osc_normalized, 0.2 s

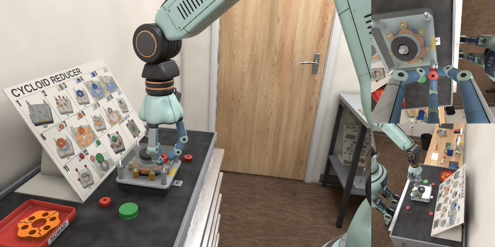R 411 -117 1069, -1 1 -100, -81 58 2, 18, tips 0 -17 145, 14 8 145, -15 9 146. Base. Camera 222 431 1380, 22 -90 -37, -97 -24 0

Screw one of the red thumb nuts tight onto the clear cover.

[0.004, -0.002, -0.013, 0.002, 0.001, 0.007, 0.95, 0.000, 0.000, 0.000, 0.000, 0.000, 0.000, 0.000, 0.000, 0.000, 0.000, 0.000, 0.000]
